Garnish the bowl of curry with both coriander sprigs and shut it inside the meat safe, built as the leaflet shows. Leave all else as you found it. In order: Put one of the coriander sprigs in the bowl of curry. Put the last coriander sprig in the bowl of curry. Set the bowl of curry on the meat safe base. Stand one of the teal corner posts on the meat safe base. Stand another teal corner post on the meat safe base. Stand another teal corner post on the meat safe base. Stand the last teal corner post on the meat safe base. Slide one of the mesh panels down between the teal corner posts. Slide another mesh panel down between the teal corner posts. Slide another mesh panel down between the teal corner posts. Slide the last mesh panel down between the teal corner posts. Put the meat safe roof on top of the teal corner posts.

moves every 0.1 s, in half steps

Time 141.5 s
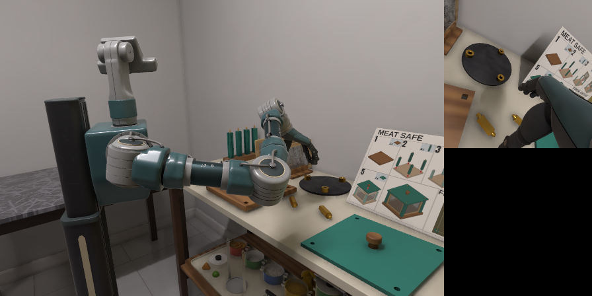C515 R566583495500600499597501526096t515488623i521606624m504606625r487607622l472604602e526567414

R498500502
R498494502
R496480502e500482500
R496462500e500464500
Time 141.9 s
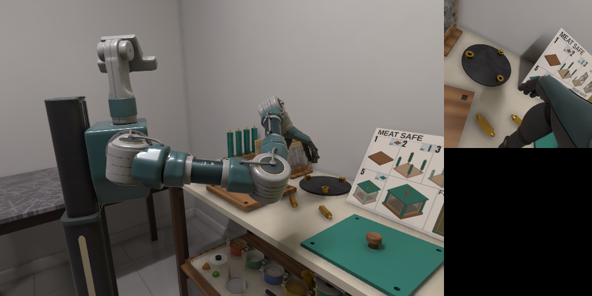C515 R566580495499600499597501526096t515488623i521606624m504606625r487607622l472604602e526565415

R496450500e500454500
R498450500e500454502
R498454502e500456502
R498466502e498462498
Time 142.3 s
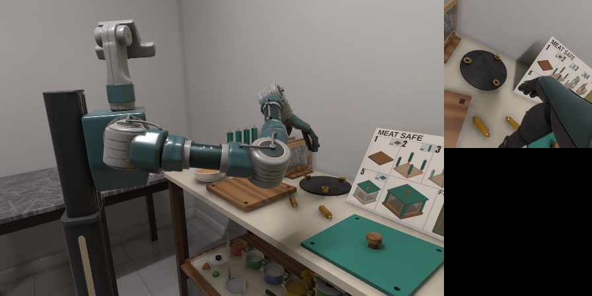C515 R566570495499600499597501526096t515488623i521606624m504606625r487607622l472604602e526555415

hold
hold
hold
hold
hold
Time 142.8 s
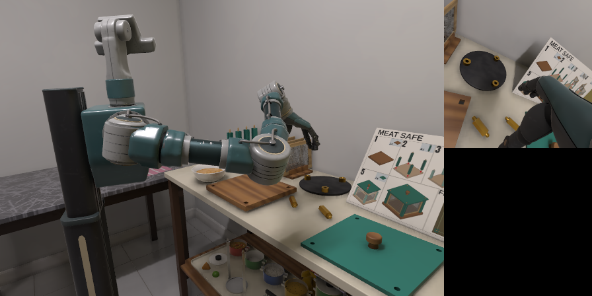C515 R566569495499600499597501526096t515488623i521606624m504606625r487607622l472604602e526553414

B500500501
B500503507
B499507519
B497513533
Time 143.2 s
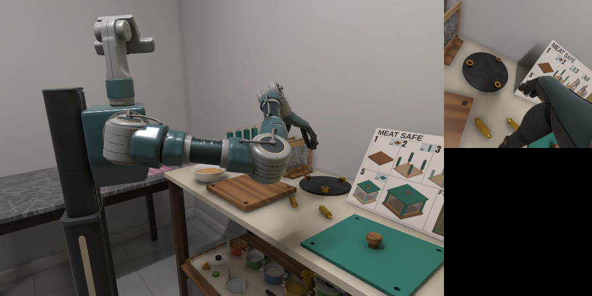C515 R565569499499600500596501528096t515488623i521606624m504606625r487607622l472604602e527553418

B496519547
B495523558
B495526567
B494528573
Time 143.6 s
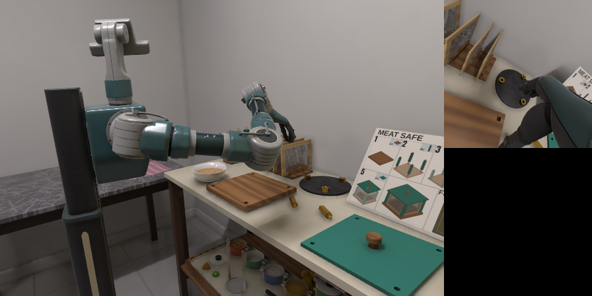C515 R551569531500600499590501543096t515488623i521606624m504606625r487607622l472604602e526553444

B494530576
B493530577
B493529575
B493528571
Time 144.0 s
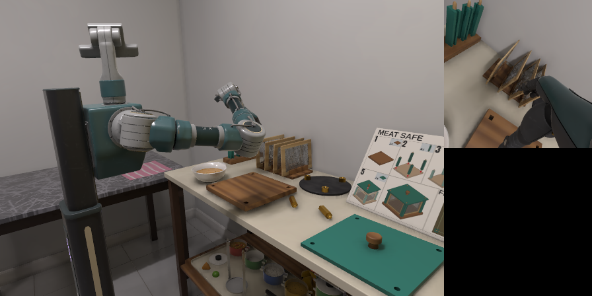C515 R523569570500600499579501562096t515488623i521606624m504606625r487607622l472604602e519553479

B495525565
B496521556
B497517544
B497512531
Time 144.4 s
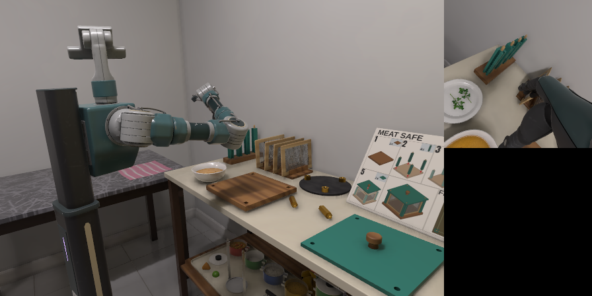C515 R497569595500600499567501574096t515488623i521606624m504606625r487607622l472604602e508553505

B499507517
hold
hold
hold
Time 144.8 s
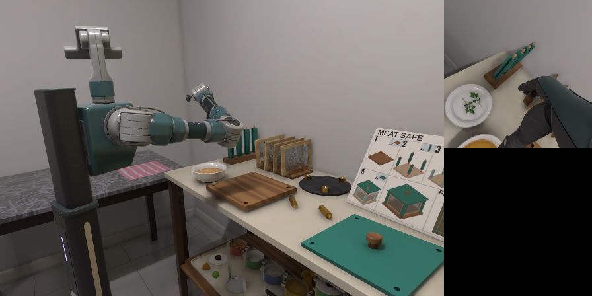C515 R492569598500600499565501576096t515488623i521606624m504606625r487607622l472604602e506553509

hold
hold
hold
Ri499500500m500495500r500499500
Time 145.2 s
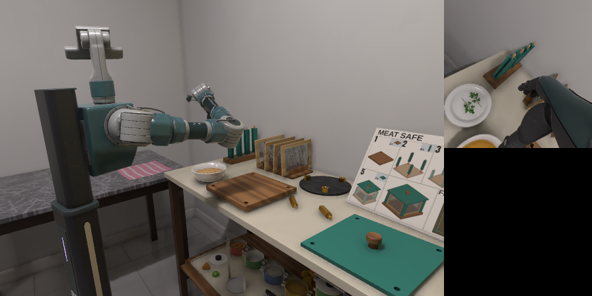C515 R492569598500600499565501576096t515488623i521606624m504606625r487607622l472604602e506553509

Ri497500500m500471496r500482501l500495503
Ri495500500m501446477r501452490l503467506
Ri495500500m502447460r502437461l507440489
Rm502468455r502455449l507442460
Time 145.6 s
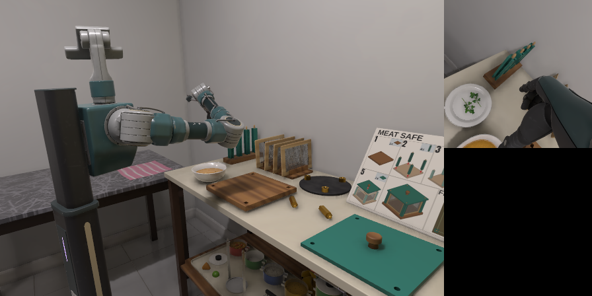C515 R492569598500600499565501576077t515488623i517605624m505555604r488559611l476570608e506553509

Rm501489470r501481459l502469454
Rl501494468
Rr501500496l501501491
Rr501500498l501500498
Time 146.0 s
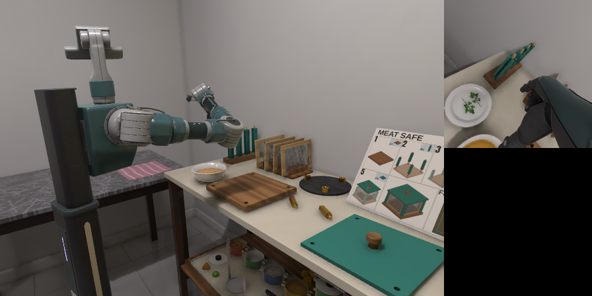C515 R492569598500600499565501576072t515488623i515605624m506544575r490540570l478539562e506553509

Rr500500498l501500498
Rr500500498l500500498
Rr500500498
Rr500500498l500500499
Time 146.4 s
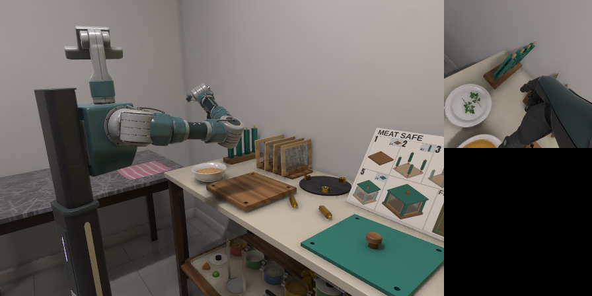C515 R492569598500600499565501576072t515488623i515605624m506544575r490540568l479539560e506553509

R498502500t500503501i500491502
R497514506500504500500t500509502i500486502
R495530516500508500500t500511501i500484497
R494550529500514500500t500512501i500488493
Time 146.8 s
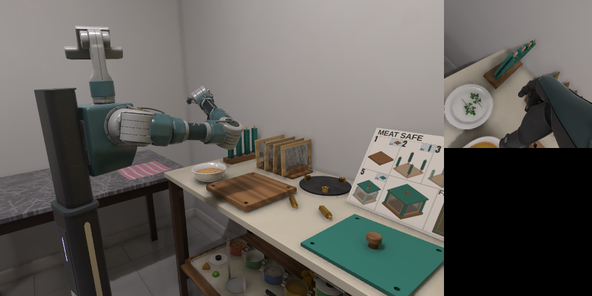C515 R492574601500600499568501574054t515497625i515589624m506544575r490540567l479539560e505554510

R495566539500518498500t500509498i500489486
R494582545500522498500t500509493i501489486
R492586549500524500500t500511485i501490489
R492590547502524500500t500511484i501490495
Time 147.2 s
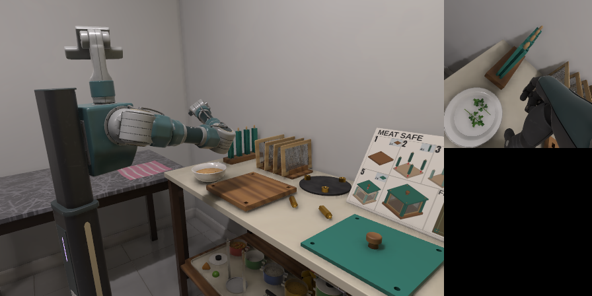C515 R492591610499600498579501562033t516511615i516575608m506544575r490540567l479539560e497561517

R494590541502520498500t500510488i501491499e459526532
R496588526500514498500t501511494i500495500
R497576516500508500500t502510498i501495500
R499558506502504500500t501508500i500499500
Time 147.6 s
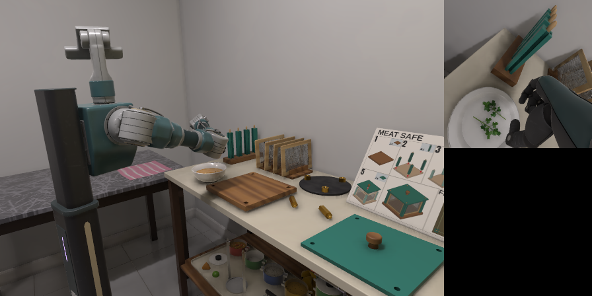C515 R491609616500600498584501554017t517524606i517568608m506544574r490540567l479539560e490567521

R498536500t500503499i501493498m500500498r500501498l500500499
R498516498t499496500i500498500m501500500r500500499l501500500
Rt500501500l500500501
Rt501503500m500500501l500500501
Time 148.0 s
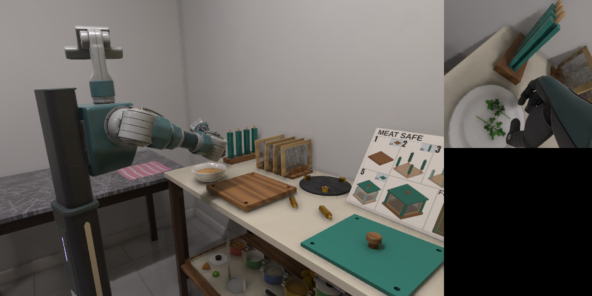C515 R491612616500600499584500554015t517525607i518565608m507543574r490540566l479539560e489569521

Rt501504500
Rt500502499i500497499
Rt501509496i502490495m500500497r500501498l500500498
R498498498t500501500i500501500m500500501r500501500l501500500
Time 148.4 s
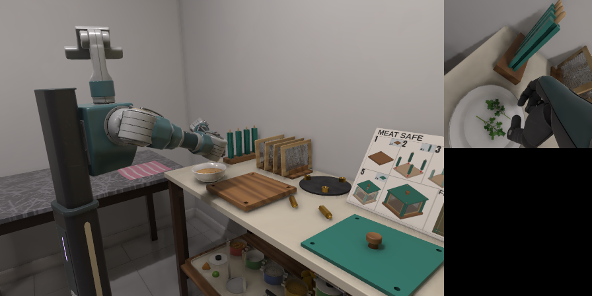C515 R491612616500600499584500554005t518531604i519560605m506543573r490540565l478539559e489569521

R498498496i499503501m500500501r500500501
Rl500500501
hold
hold
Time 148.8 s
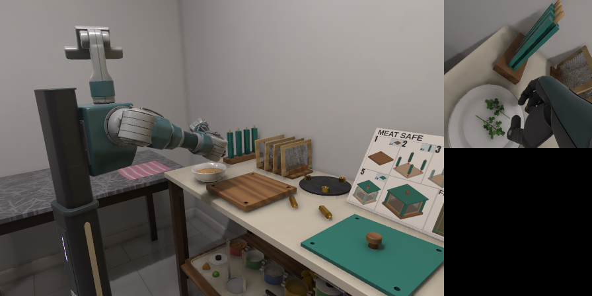C515 R491612615500600499584500554010t517529606i518565607m506543574r490540566l478539560e489569520

R496508500500506500500
R496516502500512500500
R494528503498520500500
R494536503498522500500
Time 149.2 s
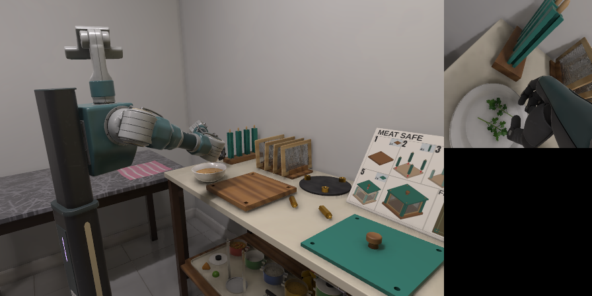C515 R491616616500600499589501545010t517529606i518565607m506543574r490540566l478539560e487570522

R494542501500516500500
R498540500500508498500
R500530498
R498518500
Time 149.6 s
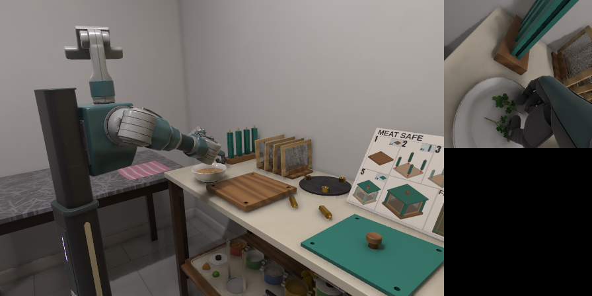C515 R491624616500600498592500540010t517529606i518565607m506543574r490540566l478539560e483573524

hold
hold
R498502498
Rt501500501
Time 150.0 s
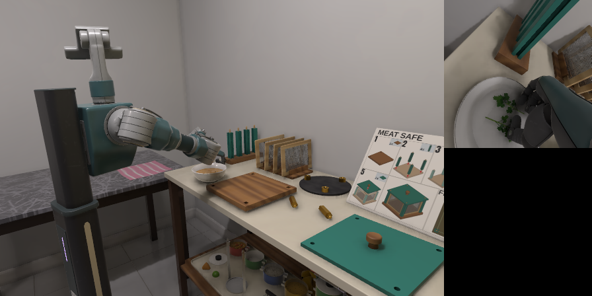C515 R491624616500600499592500540010t517529606i518565607m506543574r490540566l478539560e482574524

hold
hold
hold
Rt501499502
hold
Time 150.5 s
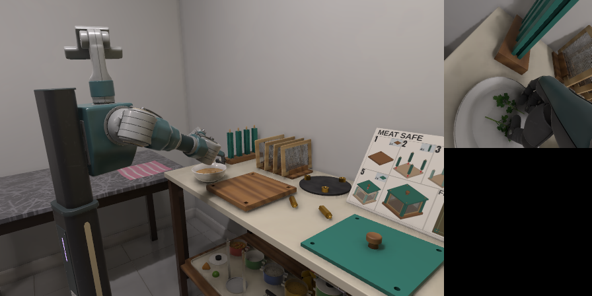C515 R491624616500600499592500540010t517529606i518565607m506543574r490540566l478539560e482574524

Rt500502501i500498500
Rt500504500i500496500
R498504500500500500500t500504500i501495500
Rt500503500i500495500
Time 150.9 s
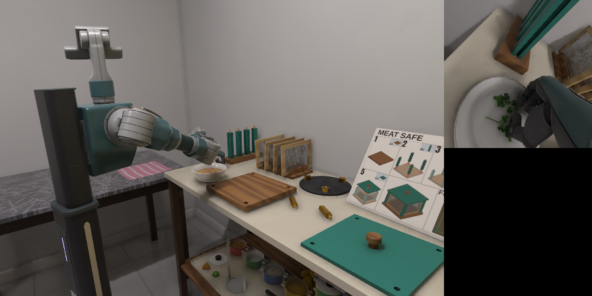C515 R491624616500600499592501540004t517534606i518561608m506543574r490540566l478539560e482574524

R498502498i500495500
Rt500501501i500495500
Rt500501501i501495500
Rt500502501i501495500
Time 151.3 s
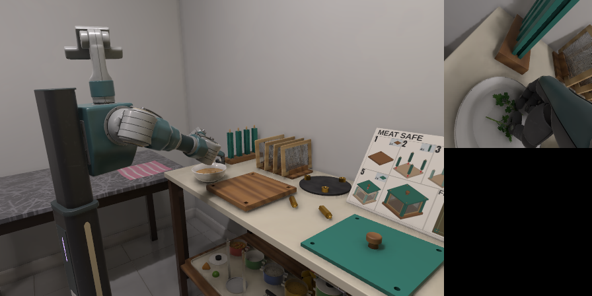C515 R490624616500600499592501540000t518536606i519555608m506543574r490540566l478539560e482574524

Rt500502501i501495500
Rt500503500
Rt500503500
R498492498t500504500
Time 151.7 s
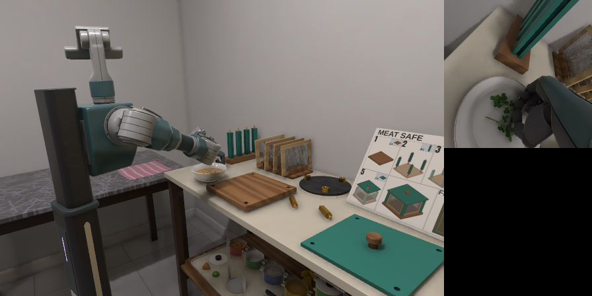C515 R490624616500600498592501540000t518539606i519552608m506543574r490540566l478539560e482574524

R498484498t500504500
R498476500t500500499i500499499
R498474500t500502498i500496498m500500499r500500498l501500499e508482503
R497464494t501503497i501495497m500500497r500500497l501500497
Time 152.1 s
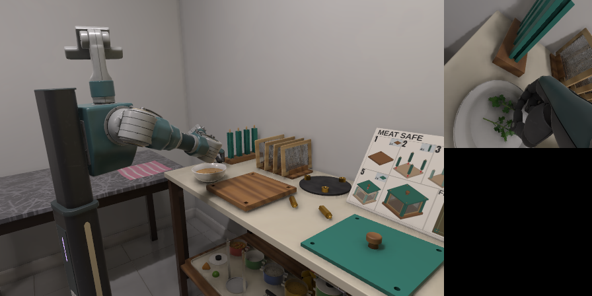C515 R490619616500600499592500540000t517540606i519551608m506543574r490540565l479539559e484572524

R499452486
R497442464m500500497r500500497l501500497
R495440442t500504498m500500497r500500497l501500497
R495450424m500500497
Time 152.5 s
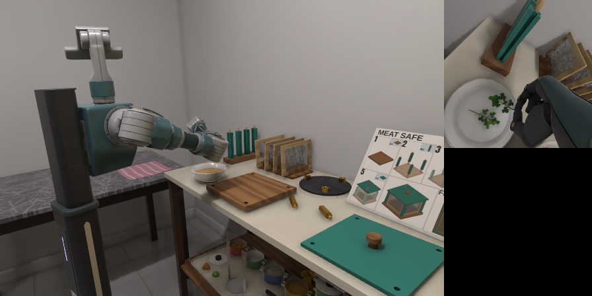C515 R490608607500600499592500540000t518540606i520551608m506543570r490540562l479539555e490570519

R492462414m500500497r500500497l500500498
R492478406
R492490404m500500497r500501498l500501498e542514434
R492498404e538514432
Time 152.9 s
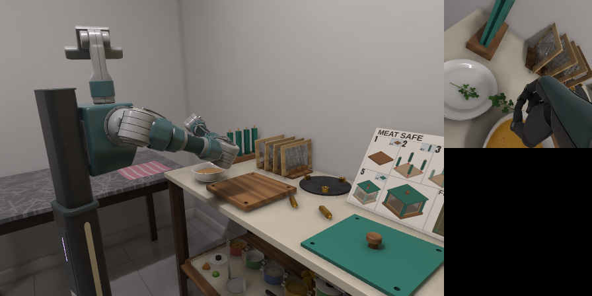C515 R489603588500600499592500540000t518540606i520551608m506543566r490540559l479540553e500573507

R492498404e534514433
R492502408m500501498r499501499l500501499
R493510416
R495530442
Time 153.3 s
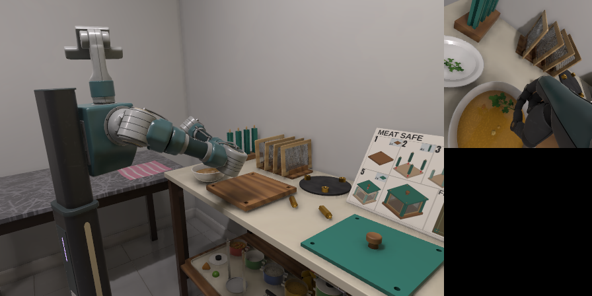C515 R488605570500600499592500540000t518540606i520551608m506544564r490541558l479541552e506576493

R495548470r500501499
R497548490
R498536498
R498518498
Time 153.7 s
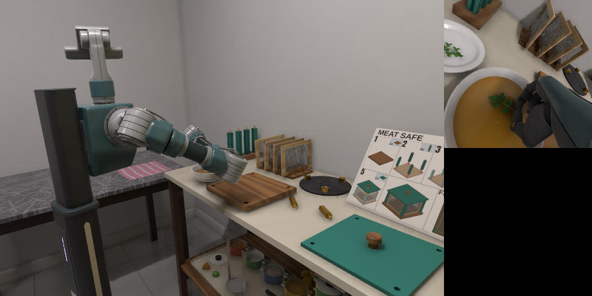C515 R488613567500600498592501540000t518540606i520551608m506544564r490542557l479541552e505580488

hold
R498500500
hold
Rt500503499i500497499
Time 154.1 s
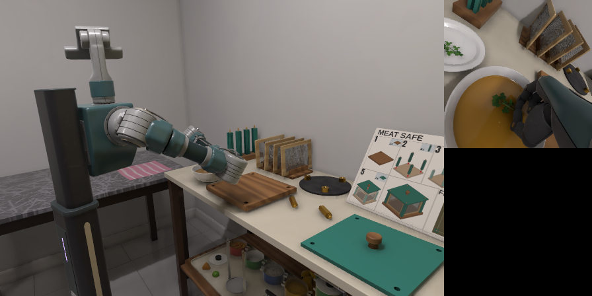C515 R488614567500600499592501540000t518540606i520551608m506544564r490542557l479541552e505581487

R496498500t500501500i500499500
R496496500t500499500i500501500
R498494500t500498500i500502500
R498492500t500497500i500503500
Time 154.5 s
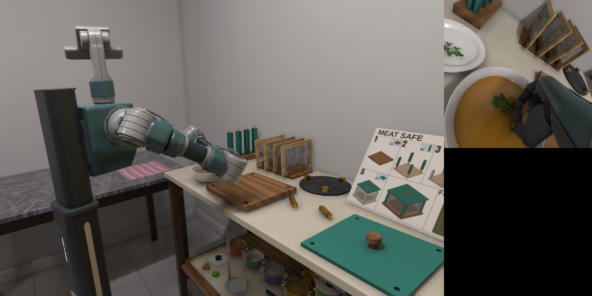C515 R488613567500600498592501540000t518539606i520552608m506544564r490542557l479541552e505580488

R498482498t500495500i499506500m500500502r500499502l500500501
R496468500t500491500i499511500m500499505r500499504l500499504e507482509
R497448508t500491501i498511500m500499507l500499503
R494436523500498500500t500494501m500499507
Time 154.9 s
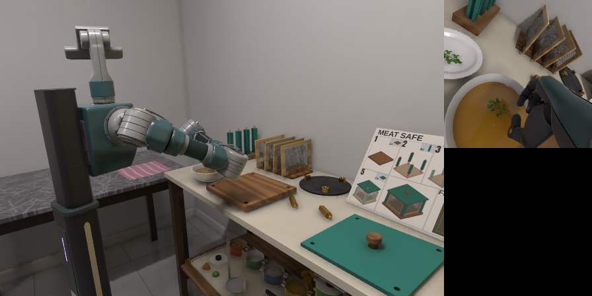C515 R488605569500600499592500540009t518530607i518563608m506543570r490541561l478540555e506577490

R488446551t500498500m500500505r500500502l500500502
R483464578500496500500r500500502
R480482596500494500500r500500502
R481494600500494500500m500500501r500500502l501500502
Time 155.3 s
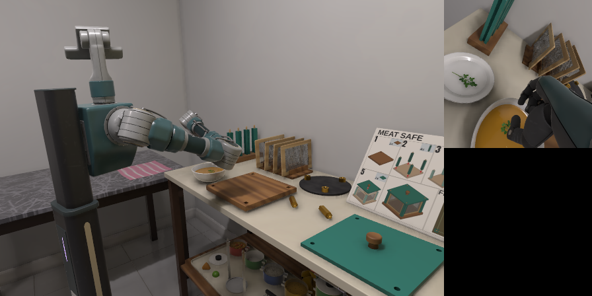C515 R485599585500600498590501543010t518529607i518565608m506543573r490541563l478540557e502573503

R481502598502494500500r500500502e460480570
R481508598502494498500r500500502e458478566
R480522596502494498500l500500501e451482564
R482534592502494500500r500499501l500499501
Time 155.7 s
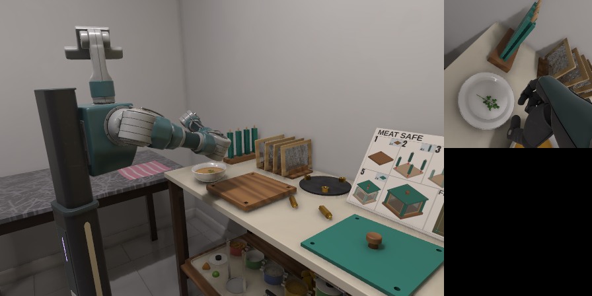C515 R481602606500600498588501547010t518529606i518565608m506543574r490541565l479540559e493568518

R485544582502496500500
R486546567502496500500
R488538547e466492529
R494526529502498498500e484482520
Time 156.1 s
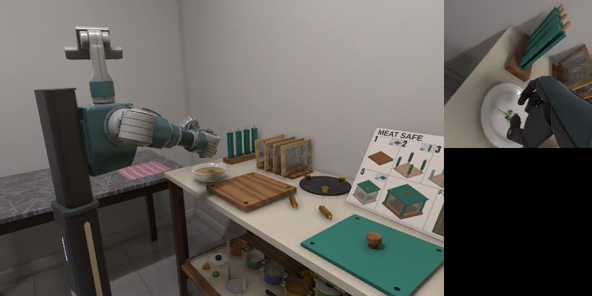C515 R479610619500600498587501549010t518529606i518565608m506543574r490540566l478539559e483567527

R499512512
hold
hold
hold
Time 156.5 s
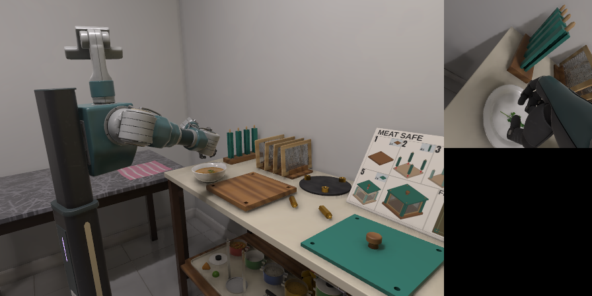C515 R479611620500600499587500549010t518529606i518565608m506543574r490540566l478539559e482566528

R498512500e500494502
R498526500e502490502
R500538500e500494502
R500544500e498498500
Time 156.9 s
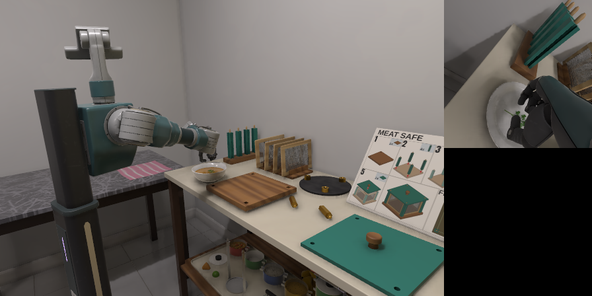C515 R479617620500600499587500549010t518529606i518565608m506543574r490540566l478539559e483564528

R500540500e496504498
R498532498e494510499
R498522498e494510499
R498514498
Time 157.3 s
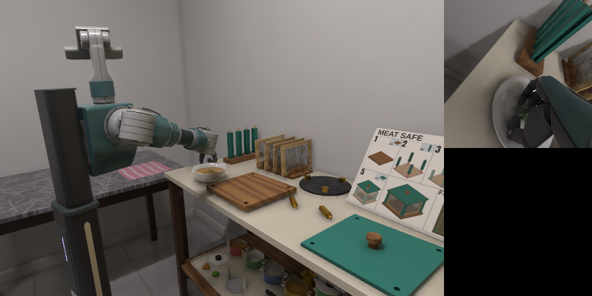C515 R479624620500600499587500549010t518529606i518565608m506543574r490540566l478539559e482566528

hold
hold
hold
hold
Rt500503500i500497500
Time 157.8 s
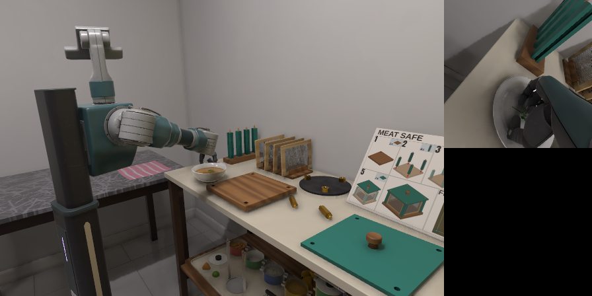C515 R479624620500600499587500549010t518529606i518565608m506543574r490540566l478539559e481566528

Rt500505500i500495500
Ri500495500
Ri501495500
Ri501495500
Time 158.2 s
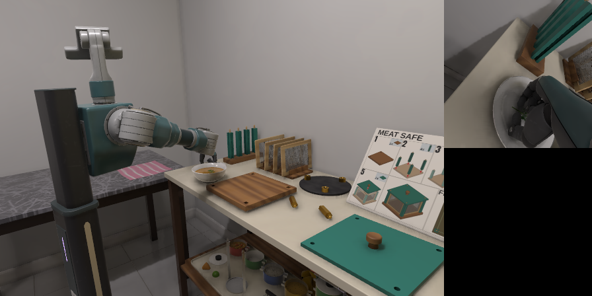C515 R479624620500600499587500549003t518534606i518560608m506543574r490540566l478539559e482566528

Rt500501500i501495500
Rt500502500i500495500
Rt500503500i500495500
Rt500503500i500495500
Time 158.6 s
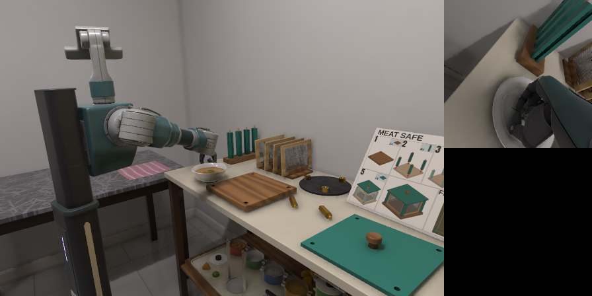C515 R479624620500600499587500549000t518536607i519554608m506543574r490540566l478539559e482566528

Rt500503500
Rt500503500
R498492500t500504500
R498484500t500505500
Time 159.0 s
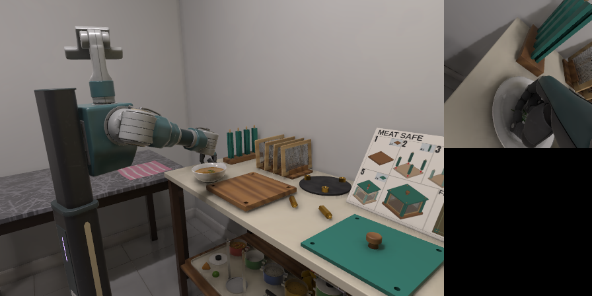C515 R479624620500600499587500549000t518539607i519552608m506543574r490540566l478539559e482566528

R498478498t500501499i500498499
R500476496t501502498i501497498m500500498r500501498l500501499
R499466494m500500497r500500497l501501498
R497452490t500503498m500500497r500500497l501500497
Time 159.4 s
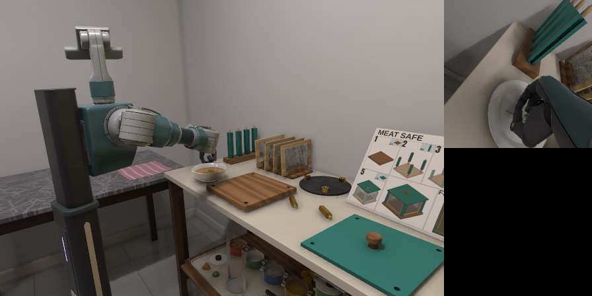C515 R479619620500600499587500549000t518540606i520551608m506543572r490540564l478540558e483564528

R495440470m500500497r500500497l501500498
R495436448r500501498l500500498e546478472
R494448428t500502499m500501498e555484459
R493464416r500501499l500501499e554496451
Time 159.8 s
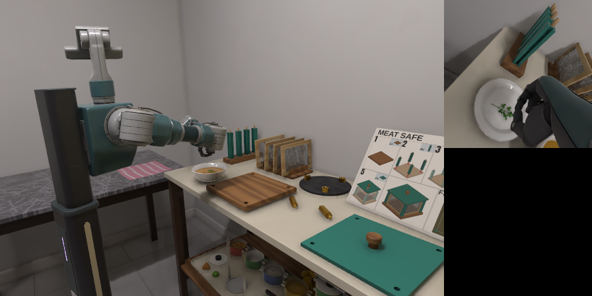C515 R478606610501600499587500549000t517540606i520551608m506543569r490541561l479540556e492560522

R492482408e549510445
R490490407m500500499e547510442
R490498405e543510442
R490500405e539510442
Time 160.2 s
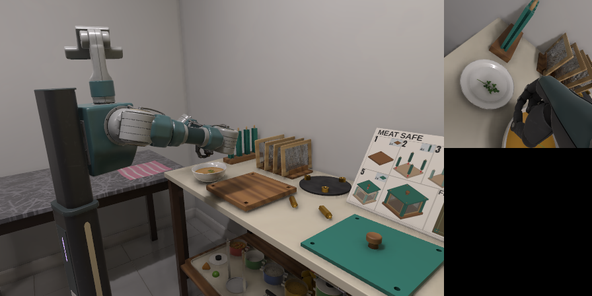C515 R477603591501600500587500549000t517540606i520551608m506544568r490541561l479540555e502562511

R490504409
R491510418t500501499i500498499
R493528444
R496546472
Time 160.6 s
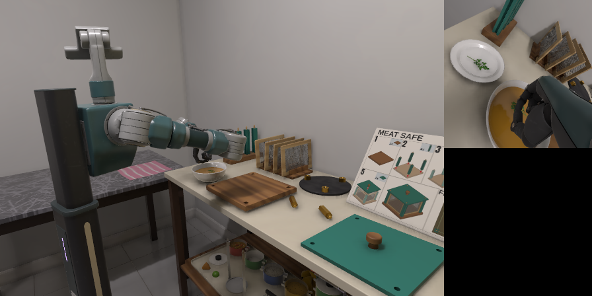C515 R476606575501600500587500549000t517539606i519551608m506544568r490541561l479540555e507565500

R497548490
R498538498
R498518500
R496506498
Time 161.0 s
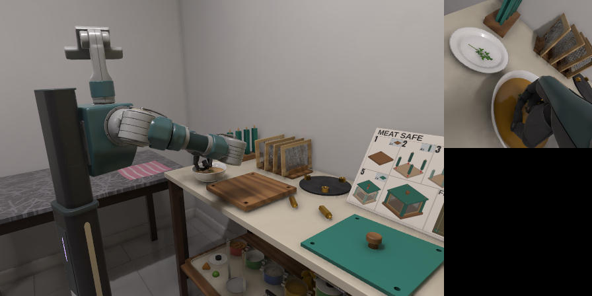C515 R476614574500600499587500549000t517539606i519551608m506544568r490541561l479540555e507569498

hold
hold
R498498500i500499499
Rt500499499i500503499m500500502r500500501l500499501
R498496500t500493500i499510500r500499503l500499502
